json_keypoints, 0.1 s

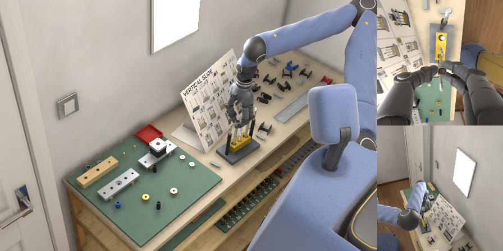R 560 -303 1046, -3 6 -100, -100 9 3, 8, tips 0 -16 176, 15 15 178, -15 16 178. Base. Camera -219 916 2334, 47 -56 -68, -73 -69 6
{"arm": {"points": [564.0, -309.4, 1165.7, 574.5, -304.0, 1045.4, 546.5, -301.6, 1046.4], "thumb": [0.0, -15.6, 176.3], "index": [15.2, 14.7, 177.5], "middle": [-15.2, 15.5, 177.8]}, "base": [0.0, 0.0, 0.000]}

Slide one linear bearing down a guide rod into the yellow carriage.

{"arm": {"points": [563.2, -308.5, 1161.2, 570.4, -303.1, 1041.2, 550.5, -301.4, 1041.7], "thumb": [0.0, -8.3, 173.5], "index": [15.2, 9.9, 176.0], "middle": [-15.2, 8.9, 175.3]}}
